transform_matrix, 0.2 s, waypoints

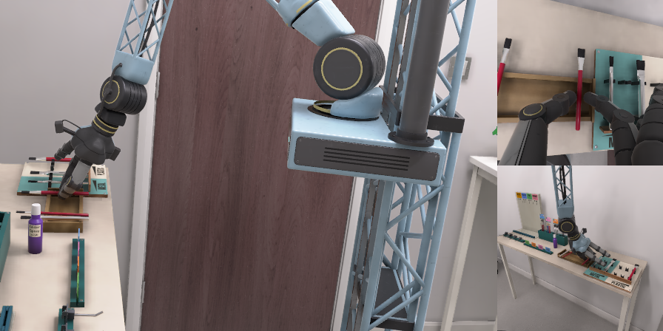R 697 -35 742, 47 -2 -88, 28 -94 17, 12, tips 0 -19 176, 30 125 157, 0 16 178, -30 122 159. Camera 203 1550 1310, 3 -96 -28, -99 -7 11
matrix: 0.837 0.281 0.470 0.697 0.327 -0.945 -0.017 -0.035 0.440 0.168 -0.882 0.742; gripper: 0.012; thumb: 0.000 -0.019 0.176; index: 0.030 0.125 0.157; middle: 0.000 0.016 0.178; ring: -0.030 0.122 0.159

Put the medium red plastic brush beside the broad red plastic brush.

matrix: 0.836 0.281 0.471 0.697 0.326 -0.945 -0.017 -0.036 0.440 0.168 -0.882 0.739; gripper: 0.008; thumb: 0.000 -0.015 0.176; middle: 0.000 0.013 0.178; ring: -0.030 0.125 0.157
